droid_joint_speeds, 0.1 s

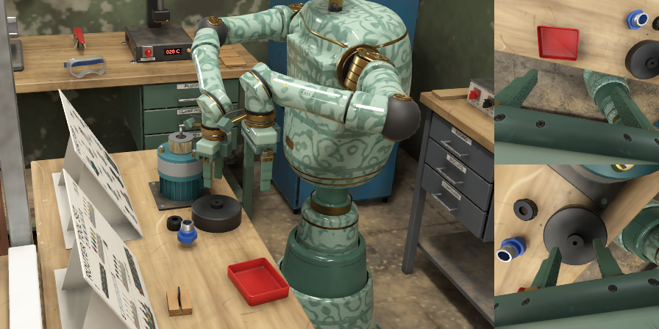R joints 98 -12 -113 75 123 -80 149, 403 119 118, 1 1 -100, -66 -75 -1, 48. L joints 111 79 -99 118 136 -117 79, 372 383 263, 0 0 -100, 0 -100 0, 110. Torso joints 400. Base. Camera 822 1706 979, -27 -85 -45, -96 29 4

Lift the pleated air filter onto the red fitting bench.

[0.36, 0.44, 0.17, 0.38, 0.33, -0.32, -0.22, 0.26, 0.00, 0.01, 0.00, 0.00, 0.00, 0.00, -0.01, 0.00, 0.000, 0.000, 0.000, 0.00]
